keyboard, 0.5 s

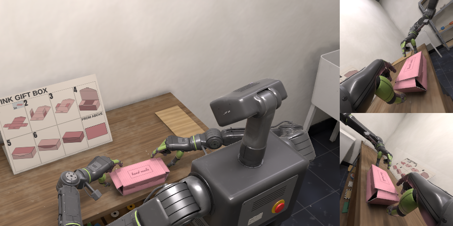R 23 1102 1162, -57 82 -4, -82 -58 -2, 45, tips 15 5 125, 15 88 125, 6 44 74, -10 40 66, -21 39 60. L -153 1098 1072, 35 82 45, -50 57 -65, 47, tips 15 -4 124, 15 -89 125, 6 -43 74, -10 -41 66, -22 -39 60. Base. Camera 1166, 3 60 80, 100 -5 0

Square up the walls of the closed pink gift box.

R> a23 f1 s11 L> d23 r1 w13
